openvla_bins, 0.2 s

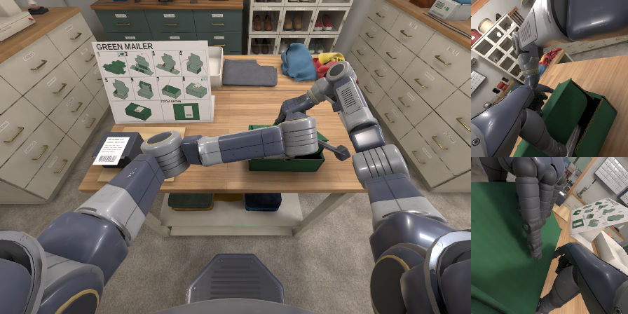R 197 -112 689, -7 61 79, -100 -4 -6, 66, tips 15 -12 123, 16 95 126, 6 44 74, -10 40 66, -21 39 59. L 195 -59 579, 1 34 94, -46 83 -30, 70, tips 15 11 122, 15 -104 124, 6 -44 74, -10 -40 66, -21 -39 60. Base. Head 0 54. Camera 542, 0 -58 -81

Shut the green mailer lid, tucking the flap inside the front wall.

128 128 128 128 128 128 180 128 128 128 127 132 127 128 128 128 128 128 128 128 128 128 128 138 120 128 128 128 177 128 128 128 128 128 128 128 128 128 128 128 128 128 128 128 128 128 128 128 128
